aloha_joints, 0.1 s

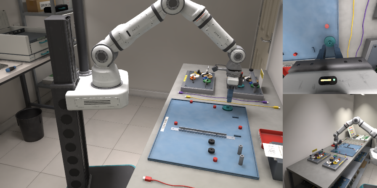R joints 12 48 85 0 48 8, 666 -126 66, -1 0 -100, 33 94 0, 27. Torso joints 552. Base. Camera 174 -1234 615, 5 91 -42, 100 -5 0
[0.205, 0.835, 1.479, 0.001, 0.836, 0.133, 0.24, 0.552, 0.000, 0.000, 0.000]

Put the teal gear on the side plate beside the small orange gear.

[0.205, 0.841, 1.482, -0.002, 0.825, 0.135, 0.24, 0.552, 0.000, 0.000, 0.000]
